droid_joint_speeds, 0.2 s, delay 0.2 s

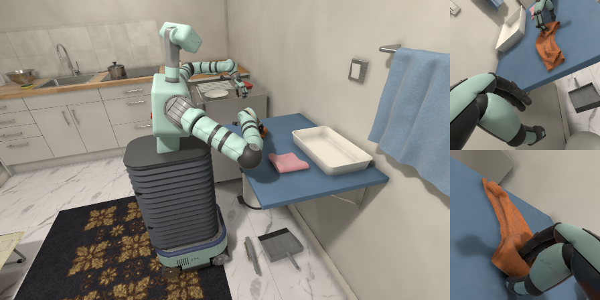R joints 54 55 -54 129 54 -69 63, 452 -64 867, 15 14 -98, 73 66 21, 32, tips 12 16 104, 17 61 105, 4 60 106. L joints 46 90 -31 109 133 -69 -17, 474 302 963, 2 -3 -100, -47 88 -3, 34, tips 13 -16 104, 18 -63 105, 3 -63 106. Torso joints 194. Base. Camera 69 -1074 1436, 17 84 -52, 97 -23 -7

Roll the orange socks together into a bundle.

[0.01, -0.02, 0.00, 0.00, 0.00, -0.02, 0.01, 0.77, -0.003, 0.011, 0.000, 0.005, -0.014, 0.000, 0.000, -0.017, 0.001, 0.00, 0.00, 0.00, 0.00, 0.00, 0.00, 0.00, 0.58, 0.000, 0.000, 0.000, 0.000, 0.000, 0.000, 0.000, 0.000, 0.000, 0.000, 0.000, 0.000, 0.00]
